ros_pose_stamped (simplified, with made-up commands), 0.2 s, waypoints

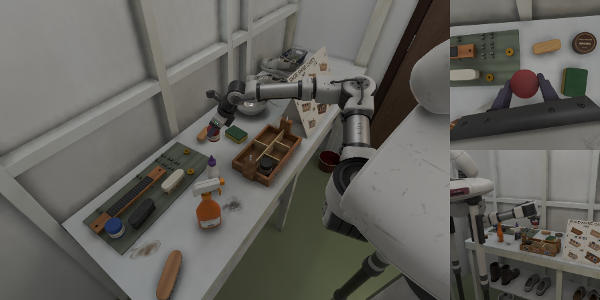R 815 -80 147, 43 17 -89, 37 -93 1, 50. Base. Camera 205 398 795, 53 -47 -70, -68 -73 -3
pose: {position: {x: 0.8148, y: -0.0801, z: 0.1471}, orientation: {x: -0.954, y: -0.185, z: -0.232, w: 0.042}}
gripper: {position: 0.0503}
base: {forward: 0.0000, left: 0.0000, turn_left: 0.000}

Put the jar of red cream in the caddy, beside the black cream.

pose: {position: {x: 0.7738, y: -0.1143, z: 0.1479}, orientation: {x: -0.958, y: -0.164, z: -0.231, w: 0.038}}
gripper: {position: 0.0403}
base: {forward: 0.0001, left: 0.0002, turn_left: 0.000}
